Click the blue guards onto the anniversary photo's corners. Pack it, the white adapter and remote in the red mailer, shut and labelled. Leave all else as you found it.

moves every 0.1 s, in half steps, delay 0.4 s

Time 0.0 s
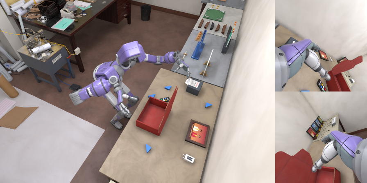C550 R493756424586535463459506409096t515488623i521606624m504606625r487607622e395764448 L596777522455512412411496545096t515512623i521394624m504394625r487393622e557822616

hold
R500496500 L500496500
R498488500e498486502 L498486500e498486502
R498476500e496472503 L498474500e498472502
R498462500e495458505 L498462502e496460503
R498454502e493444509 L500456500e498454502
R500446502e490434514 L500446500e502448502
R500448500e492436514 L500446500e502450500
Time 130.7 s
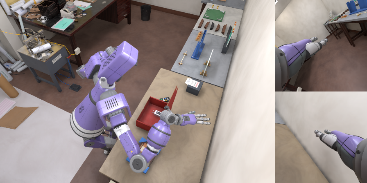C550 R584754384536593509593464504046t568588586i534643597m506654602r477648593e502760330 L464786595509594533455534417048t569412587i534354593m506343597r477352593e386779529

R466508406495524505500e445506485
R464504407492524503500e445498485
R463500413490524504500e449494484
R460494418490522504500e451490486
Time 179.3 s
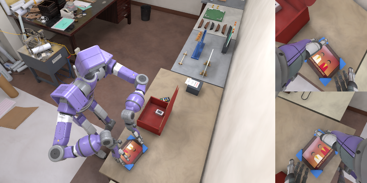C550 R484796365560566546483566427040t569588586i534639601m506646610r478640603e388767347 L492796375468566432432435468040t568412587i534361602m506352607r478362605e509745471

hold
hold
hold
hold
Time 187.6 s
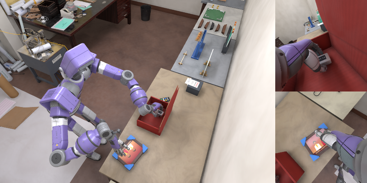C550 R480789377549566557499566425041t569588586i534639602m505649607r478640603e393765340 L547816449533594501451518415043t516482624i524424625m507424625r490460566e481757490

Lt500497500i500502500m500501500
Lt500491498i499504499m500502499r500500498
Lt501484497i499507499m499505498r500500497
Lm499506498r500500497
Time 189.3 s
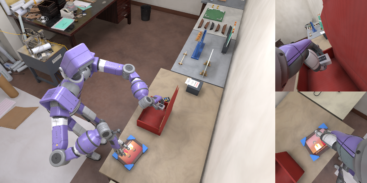C550 R480789377549566557499566425041t569588586i534639602m505649607r478640603e393765340 L547793450533594502451519415036t515480624i524429626m506429625r490458556e485745494

L516464568500498500500
L517476590e504480581
L517486609e498484598
L509498610e491492601
L498514610e484502598
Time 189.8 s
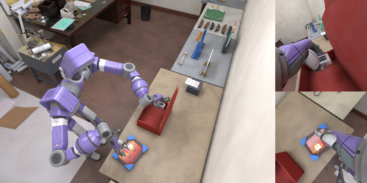C550 R480789377549566557499566425041t569588586i534639602m505649607r478640603e393765340 L548789455533594501451519415036t515480624i524429626m506429625r490457555e486743501

L490526607e476506597
L481540603500498500500
L473554594
L468568574
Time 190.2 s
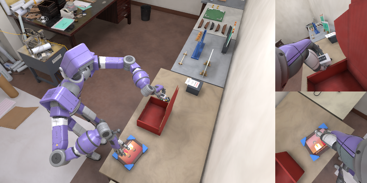C550 R480789377549566557499566425041t569588586i534639602m505649607r478640603e393765340 L551787476533594502452519414036t515480624i524429626m506429625r490457555e484741521

L467574554
L475568533500498500500e484524523
L488552514e493516507
L496530503
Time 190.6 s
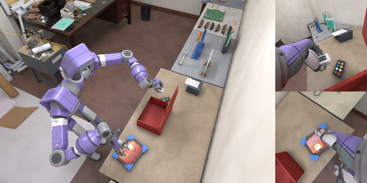C550 R480789377549566557499566425041t569588586i534639602m505649607r478640603e393765340 L547796497533594502452519414036t515480624i524429626m506429625r490457555e478745538

hold
hold
L498500500
hold
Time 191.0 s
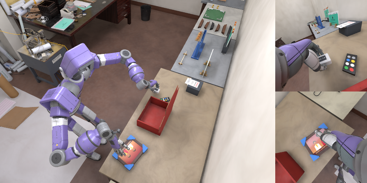C550 R480789377549566557498566425041t569588586i534639602m505649607r478640603e393765340 L542809503534594502453519414036t515480624i524429626m506429625r490457555e475749541

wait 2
L502514500
L502530500498502500500
L502538500
L500532500t501489498i499506499m500505499
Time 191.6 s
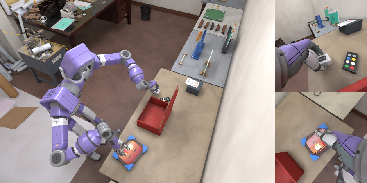C550 R480789377549566557499566425041t569588586i534639602m505649607r478640603e393765340 L542809502534594502453519414036t515480624i524429626m506429625r490457555e475749541

L500520500t500496500i500502500m500502500
Lt500501500i500499500m500499500
Lt500501500i500499500m500499500
Lt500502500i500498500m500498500
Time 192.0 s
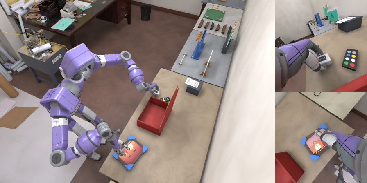C550 R480789377549566557498566425041t569588586i534639602m505649607r478640603e393765340 L542816502533594501452518414036t515480624i524428626m506429625r490457555e475752540

Lt500502500i500498500m500498500
Lt500505500i500494500m500495500r500501502
Li500495500r500501505
Lt500505500i500497500r500501506
Lr500501506
L500496500r500501505
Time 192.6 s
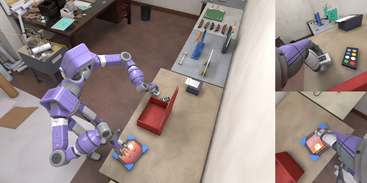C550 R480789377549566557499566425041t569588586i534639602m505649607r478640603e393765340 L543816502533594501452518414043t515483624i524424626m506425626r490457556e475753540

L500476500t499503500r500501504
L500454500t499500500e501476508
L500444500t500498500e502470510
L500452500t500497500
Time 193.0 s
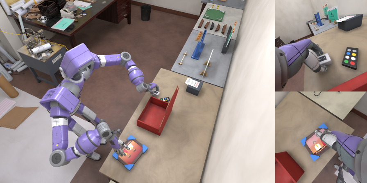C550 R480789377549566557499566425041t569588586i534639602m505649607r478640603e393765340 L542816502533594501452518414049t515486624i524421626m506422626r490459563e475753540

L500472500
hold
hold
hold
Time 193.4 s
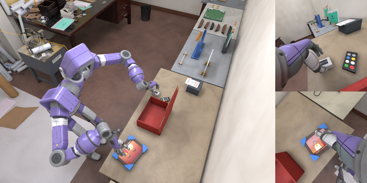C550 R480789377549566557499566425041t569588586i534639602m505649607r478640603e393765340 L542807502533594501452518414049t515486624i524421626m506422626r490460566e475748542

hold
Lt503498500i500496500m500499500
Lt523491500i503477498m500486502r500501507
Lt545466490i506458489m500458499r498493533
Lt549444473i508446475m500437484r493453553
Lt529440464i507457472m499440471r487402527
